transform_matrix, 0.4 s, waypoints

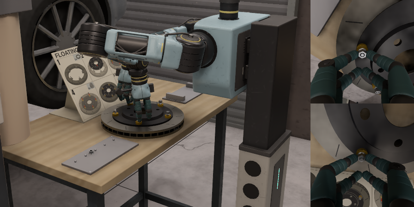R 514 -44 913, 11 2 -99, -17 98 0, 12, tips 18 -15 130, 19 13 131, -19 7 128, -19 -8 128. L 337 84 916, -7 -7 -99, 69 -72 0, 12, tips 19 14 130, 19 -14 130, -19 -8 129, -19 7 129. Base. Camera -565 1375 1546, 52 -78 -35, -84 -55 0
right matrix: -0.979 -0.173 0.106 0.514 -0.172 0.985 0.016 -0.044 -0.107 -0.002 -0.994 0.913; gripper: 0.012; thumb: 0.018 -0.015 0.130; index: 0.019 0.013 0.131; middle: -0.019 0.007 0.128; ring: -0.019 -0.008 0.128
left matrix: 0.720 0.690 -0.075 0.337 0.686 -0.723 -0.073 0.084 -0.104 0.001 -0.995 0.916; gripper: 0.012; thumb: 0.019 0.014 0.130; index: 0.019 -0.014 0.130; middle: -0.019 -0.008 0.129; ring: -0.019 0.007 0.129
base: 0.000 0.000 0.000

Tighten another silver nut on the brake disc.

right matrix: -0.487 -0.872 0.052 0.505 -0.867 0.490 0.092 -0.031 -0.105 0.000 -0.994 0.913; gripper: 0.015; thumb: 0.018 -0.016 0.130; index: 0.019 0.015 0.130; middle: -0.019 0.009 0.128; ring: -0.019 -0.009 0.128
left matrix: -0.071 0.997 0.006 0.352 0.992 0.071 -0.104 0.079 -0.104 -0.001 -0.995 0.915; gripper: 0.014; thumb: 0.019 0.016 0.130; index: 0.019 -0.015 0.130; middle: -0.019 -0.010 0.129; ring: -0.019 0.010 0.129
